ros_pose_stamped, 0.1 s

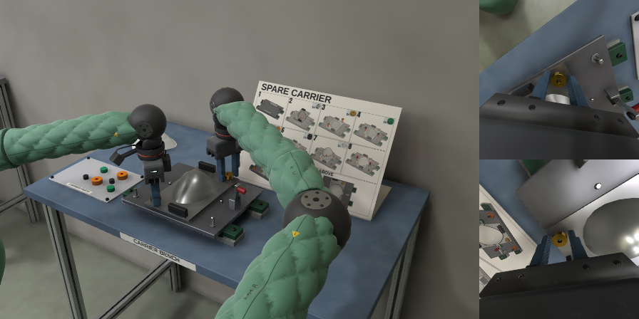R 911 208 68, 0 0 -100, -96 28 0, 36. L 714 296 68, 0 1 -100, 65 76 0, 35. Base. Camera 12 -466 726, 72 51 -48, 57 -82 -1
right_pose: {position: {x: 0.9111, y: 0.2081, z: 0.0684}, orientation: {x: -0.602, y: 0.799, z: 0.001, w: 0.001}}
right_gripper: {position: 0.0358}
left_pose: {position: {x: 0.7138, y: 0.2961, z: 0.0684}, orientation: {x: -0.347, y: -0.938, z: -0.002, w: 0.002}}
left_gripper: {position: 0.0353}
base: {forward: 0.0000, left: 0.0000, turn_left: 0.000}

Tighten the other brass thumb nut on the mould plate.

right_pose: {position: {x: 0.9102, y: 0.2087, z: 0.0676}, orientation: {x: -0.710, y: 0.704, z: 0.002, w: 0.000}}
right_gripper: {position: 0.0418}
left_pose: {position: {x: 0.7133, y: 0.2959, z: 0.0685}, orientation: {x: -0.208, y: -0.978, z: 0.001, w: -0.001}}
